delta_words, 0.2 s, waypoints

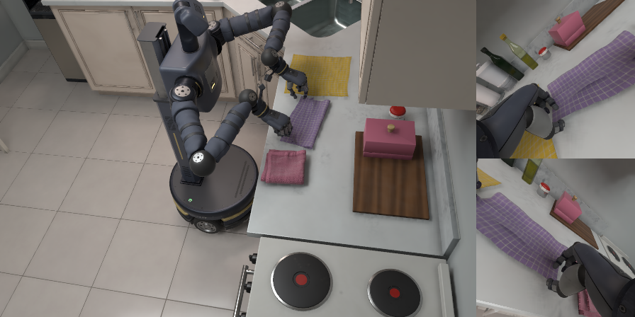R 44 1260 1158, 13 99 -5, 93 -14 -33, 12, tips 15 28 124, 15 66 125, 7 44 74, -10 40 66, -21 39 59. L 128 1259 1370, 13 99 -5, -94 14 33, 12, tips 15 -28 124, 16 -66 125, 7 -44 74, -10 -41 66, -22 -39 59. Base. Camera 2196, -9 77 64, 99 11 0

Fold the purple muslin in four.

R left 20 up 20 away 10 tipnear 1 tipright 1 open 1t501500499i500500500m500500499r500500499l499500500 L left 20 up 20 away 10 tipnear 1 tipright 1 open 1t500501500i500500500m500500500r500500500l500500500 B500500499
